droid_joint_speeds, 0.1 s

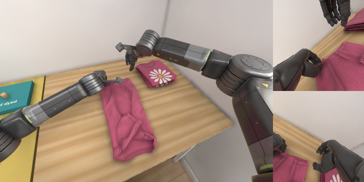R joints 101 27 -90 76 -117 55 -128, 697 -88 101, 10 13 -99, 98 13 12, 36, tips 15 23 124, 21 72 125, 4 74 125, -13 73 122, -28 75 110. L joints 75 23 -72 90 19 -70 68, 661 57 17, 30 -3 -95, -95 1 -30, 0, tips 17 -44 122, 22 -59 126, 4 -56 125, -13 -51 122, -27 -53 109. Torso joints 179. Base. Camera 164 -16 479, 67 -14 -73, -18 -98 3

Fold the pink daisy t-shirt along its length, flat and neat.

[-0.03, -0.10, -0.04, -0.09, 0.06, 0.06, -0.08, 0.64, 0.001, -0.024, 0.004, 0.000, 0.000, 0.000, 0.000, 0.000, 0.000, 0.000, 0.000, 0.000, 0.000, -0.011, 0.000, 0.00, 0.00, 0.00, 0.00, 0.00, 0.00, 0.00, 1.00, 0.000, 0.000, 0.000, 0.000, 0.000, 0.000, 0.000, 0.000, 0.000, 0.000, 0.000, 0.000, 0.000, 0.000, 0.000, 0.000, 0.000, 0.000, 0.00]
